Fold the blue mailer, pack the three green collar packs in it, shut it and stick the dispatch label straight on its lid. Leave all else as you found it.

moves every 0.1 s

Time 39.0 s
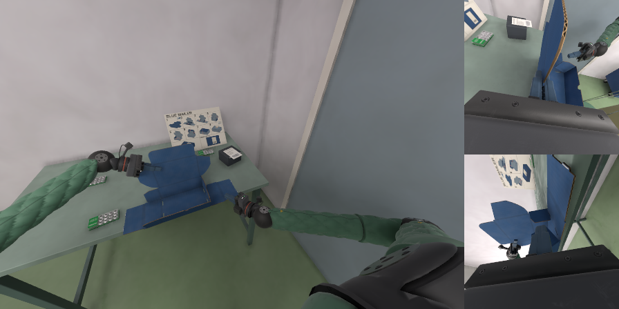C536 R491657376427514566514599495000e651628307 L414619389583545533538497408002e323607253

R510537488504511508500
R505531499504512509500e477554451
R499522511504512508500e470550462
R497512510503508505500
R499503504
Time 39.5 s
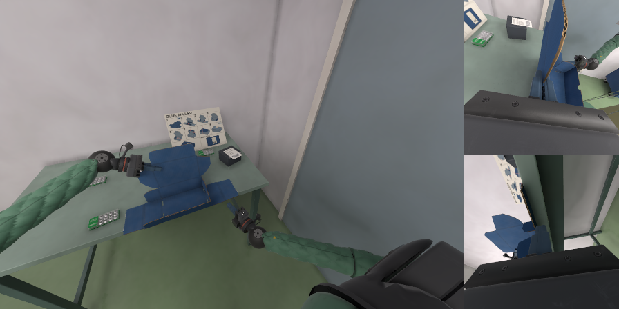C536 R493672377439500579500600500000e642650287 L414620389583545533538497408002e324608254

hold
hold
hold
hold
R499498500
R498498500
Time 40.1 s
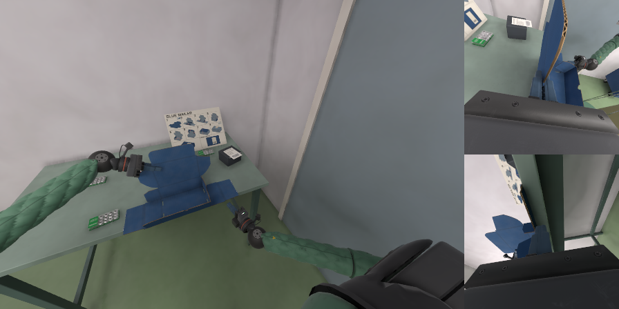C536 R493672377440500580500600500000e641651287 L414620389583545533538497408002e324608254

hold
hold
R500498499
hold
R499499502
R497499507
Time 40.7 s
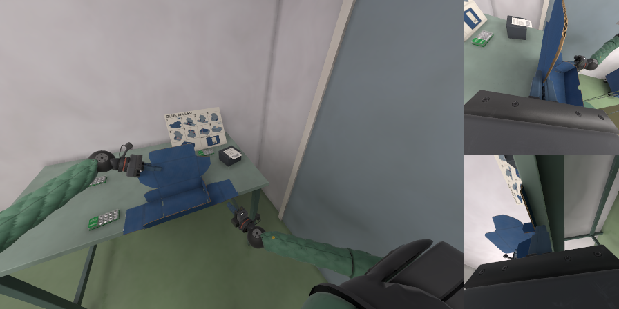C536 R493672378440500580500600500000e641651287 L414620389583545533538497408002e324608254

R495498511
R494498511
R496492508
R498481504
R497473501
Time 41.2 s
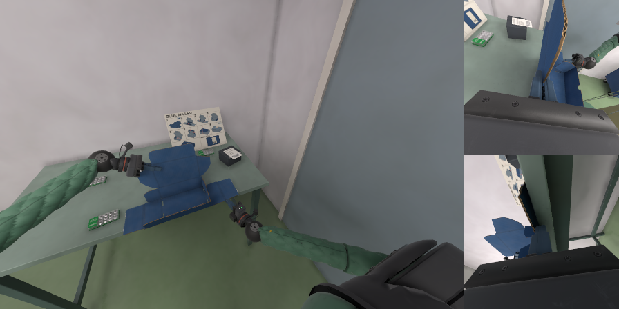C536 R490668383440500580500600500000e639651291 L414619389583545533539497408002e324607254

R493471500500499500500
R488474500500497500500e497493522
R482475498500495500500
R478480498500496500500
R475484501500497500500
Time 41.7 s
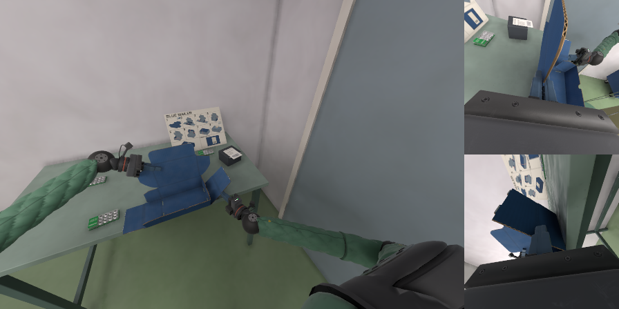C536 R483655382436500577500600500000e638648300 L414619389582545534540498408002e323607253

R474489505500501500500
R475493508500505500500
R480496507500510500500
R487496504500514500500
R493498500500513500500e470522497
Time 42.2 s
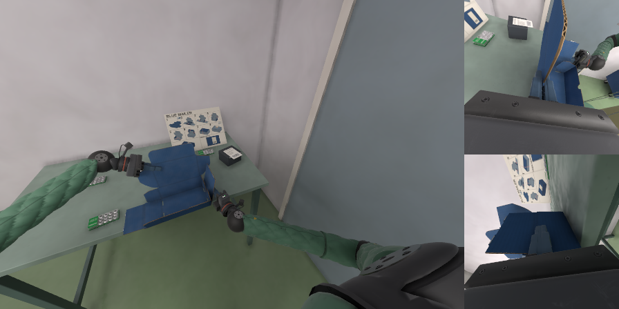C536 R472651386446500584500600500000e623658304 L414619389582545534539497408002e324607253

R497499499
hold
hold
R497491501501503498540 L502504498
R493482501502506496540
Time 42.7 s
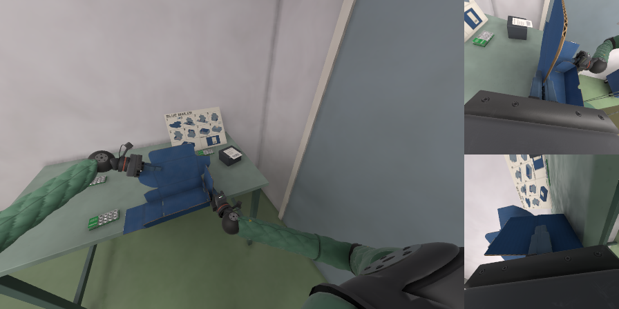C536 R471650386453500588501600501000e618661304 L414619389583545533539498408002e324607253

R491479502503507494540 L501504498500501500500
R491482502504506492540 L501504498500500500500
R490489502506503489540 L502504497
R489495502507501485526 L503504498500498501500
R490497503507501483500 L503504499501498501500
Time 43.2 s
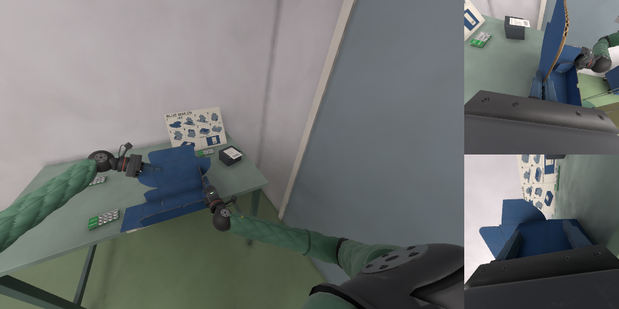C536 R466643388460500591520598509082e610662311 L414619388583545532536499407003e324608253

R489499503508501483500 L504504498
R486501502508500481500e487493522 L508504498
R484503502507500480500e486492523 L512504498500498500500
R484504502507500478500e484493523 L516504499
R487504502507501477494e485493522 L514504500500499499500
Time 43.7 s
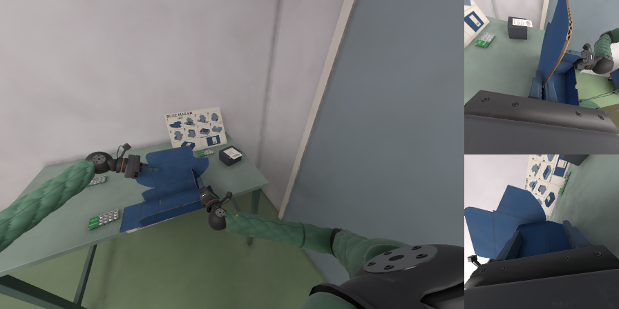C536 R462643389459498591548585523082e608658320 L413620388582546535538502407003e323608251

R491506500508501478500e489493518
R492508499508502480490e489496514 L510503498499499499500
R493511498508502481500
R494513497509502481496
R495515498509502481500
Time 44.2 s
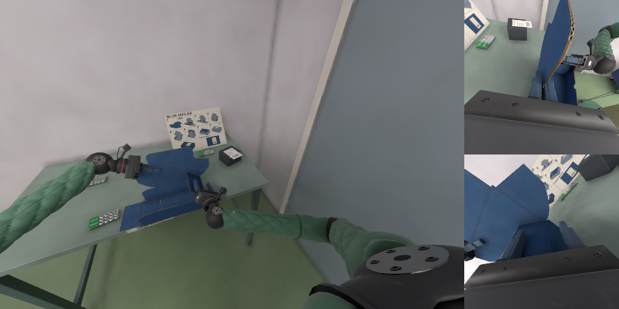C535 R459644390459502591574558533068e606653329 L413620388582545535537504407003e323608252

R497513499510502484500
R500502500507501490500
hold
hold
hold
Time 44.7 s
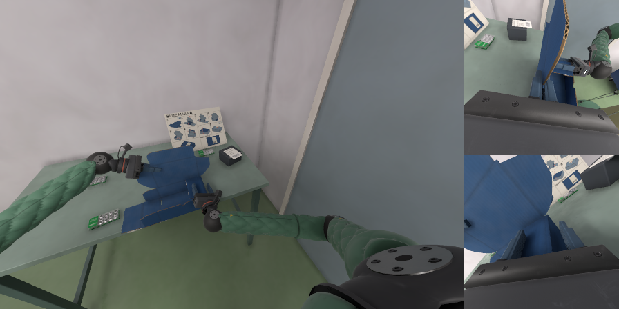C536 R458648389460500592583542536068e605652329 L415619387582545535538503408002e324608251

hold
R498503499495498494493
R496506499490496488488
R497506499489495486500
R499506500489495486485
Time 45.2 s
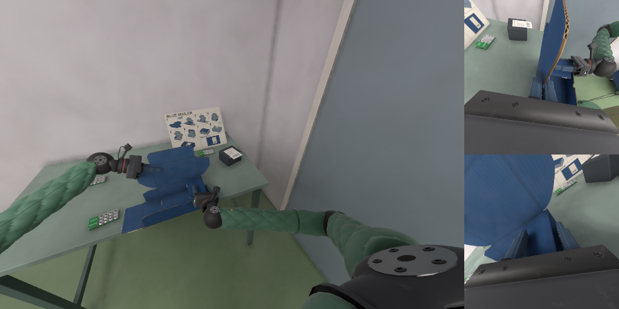C536 R457650388457516589587535535057e606648334 L415619387582545536539503408002e323608251

R500507499488495485500e499479523
R500508498487495485493
R501509498487495486500
R501511497487495487490
R503512497486496487490
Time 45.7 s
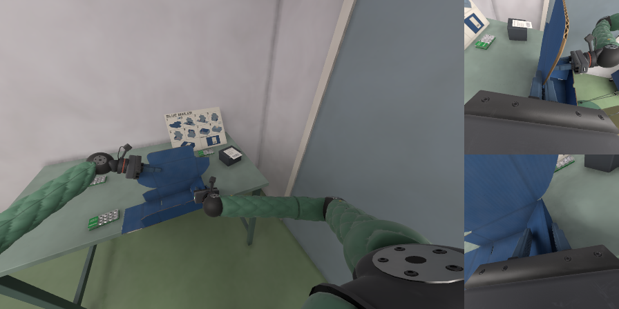C536 R458654389460545580591518536038e606638344 L415619387582545536538503408002e323608251

R502512496487496488493
R503509497493498486500
R504505499499499485490
R506502501501499490490
R505501501500499497494
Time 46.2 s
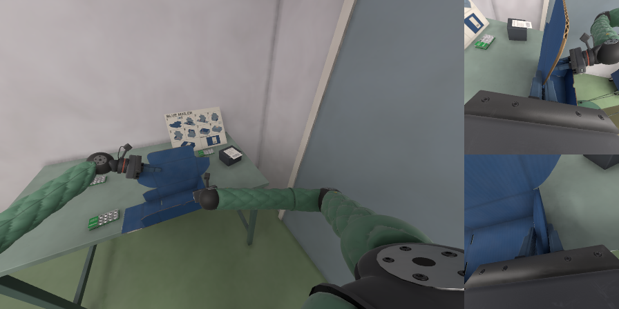C536 R460657388470560574593500538023e602633350 L415619387582545535538503408002e324608251

R506501501500500500490
R505501501500501499490
R503501501500501498490
R503501501500501498490
R503501501500501498490
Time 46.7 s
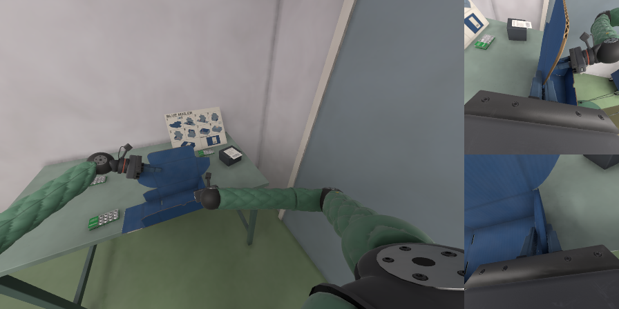C536 R461657388468560574592502538019e604633349 L415619387582545535538503408002e324608251

hold
hold
R502500501
R502499502
R502497502
R502496502
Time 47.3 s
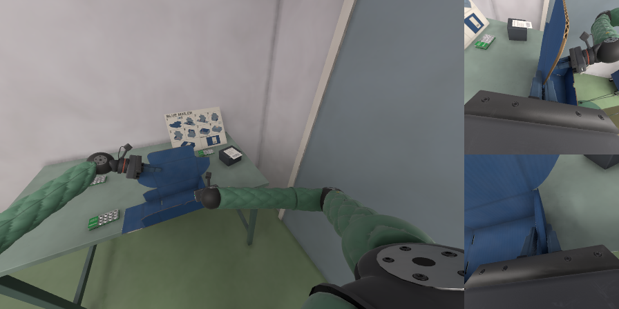C536 R461657389468560573592502539019e604632349 L415619387582545536539503408002e323608251

hold
R501497501
hold
hold
hold
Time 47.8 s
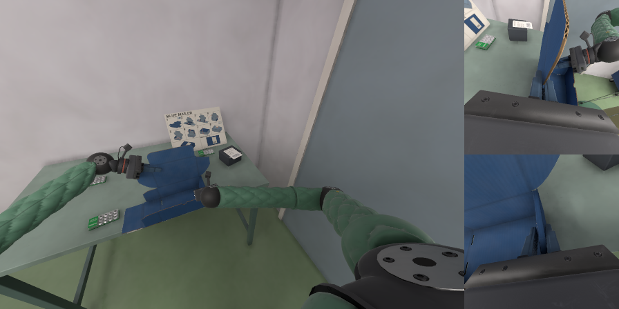C536 R461656389469561573592501538017e603632350 L415619387582545536539503408002e323608250

R501498501501501499514
R501498500501501499504
R501498500
hold
hold
hold
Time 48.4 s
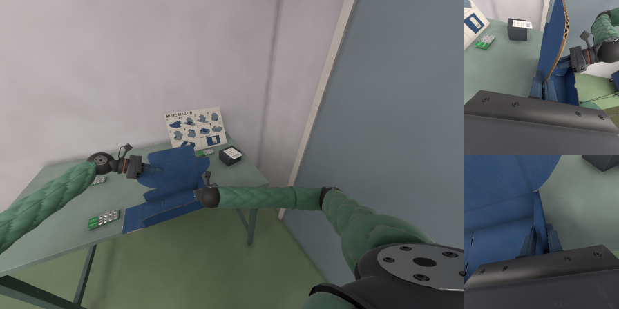C536 R461656389470561574593500538022e603632350 L415619387582545536539503408002e323608251

R501499500501500500490
R501499500501500500490
R501499500500501499492
R500499500500501499492
R500500500500501499492
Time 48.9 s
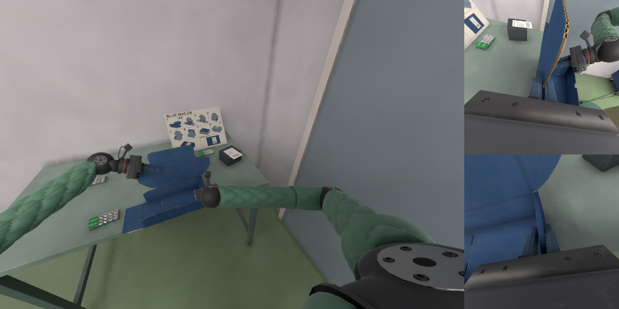C536 R461656389469560573592501538016e603632350 L415619387582545536539503408002e323608251

hold
R500499500
R500498501
R500496502
R499495502501501499500
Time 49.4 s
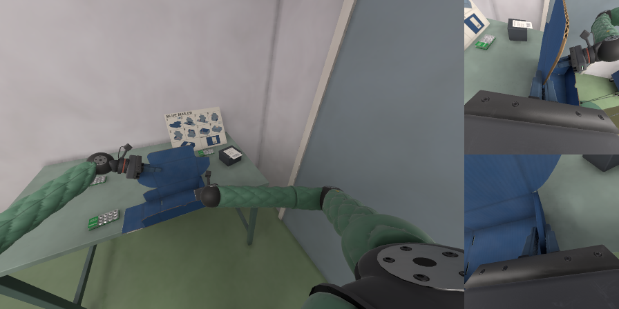C536 R461655389469561573592501539015e603631350 L415619387582545536539503408002e323608250

R499495502
L503504498
hold
hold
hold
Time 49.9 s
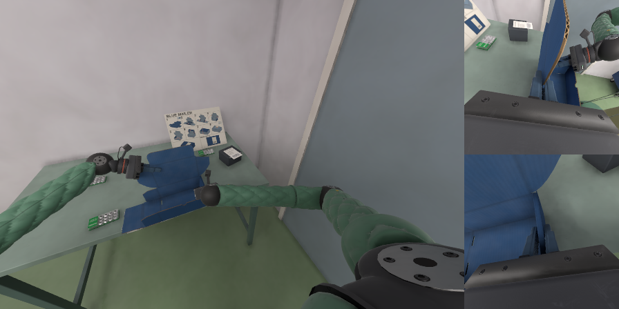C536 R461655390469561573592501538013e603631350 L415619387582544537539504408002e323608250

R499497500502501500514
R499497500502501500504
R499497500501501499500
R501503500495500497500
R503508499489500495497
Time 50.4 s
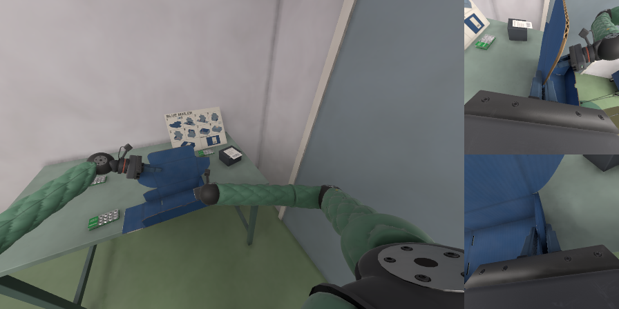C536 R461655390471565570592500538017e602631351 L415619387582545536539503408002e323608251

R503511498485500493500
R503512497484500493500
R502510497484500493500
R503510497483500492483
R503507498488500494500
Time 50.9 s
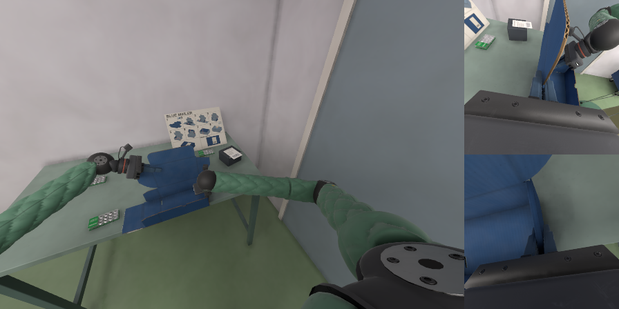C536 R462660389480585548592500538009e598628356 L415620387582545536539503408002e323608251

hold
R500506498
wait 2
R500505498498499500508
hold
R500506498498500499500
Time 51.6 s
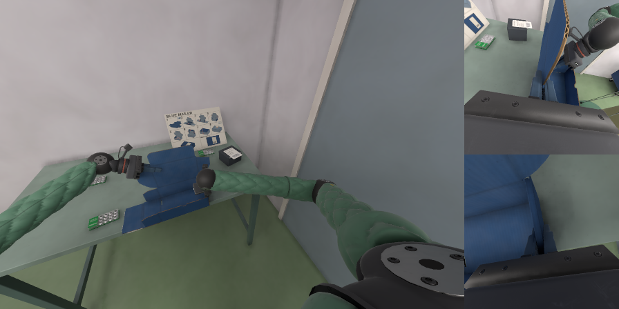C536 R462660389481587546592499538009e597627356 L415619387582545536538503408002e323608251

R500506498495500498500
R500508498491499497500
R500509498489499496508
R500509498489500496500
R500510498493500497500
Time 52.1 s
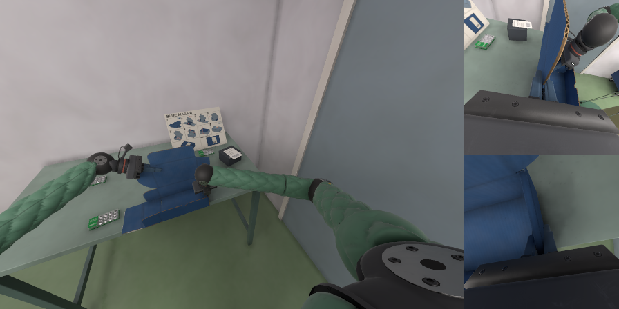C536 R462663388487594533592500538010e594627358 L415619387582545536539503408002e323608251

R499511499
R499513499
R500514499
R500515499
R499517499
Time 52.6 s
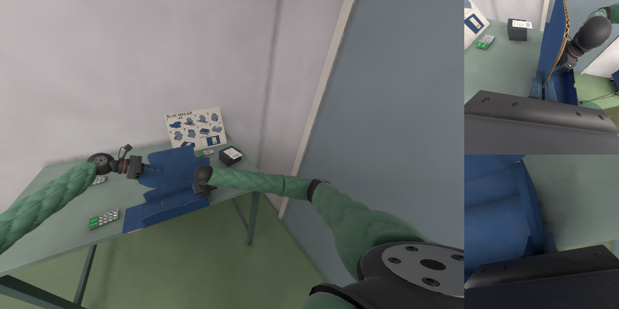C536 R462666388488595529592500538010e593628358 L415620387582545536539504408002e323608251

R499517500
hold
hold
hold
R499505501504499502504 L502502500498501500504
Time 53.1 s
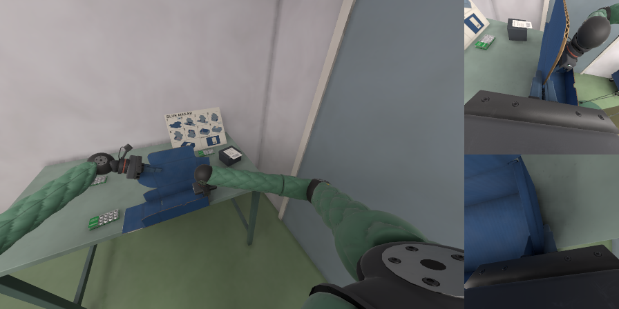C535 R462666388489595528592500538010e592628358 L415620388582545536539503408002e323608252

R499496500 L503500499
R500494496 L504500494
R502495492 L507500489
R502498492 L507500490
R501501495 L505500494499501500533
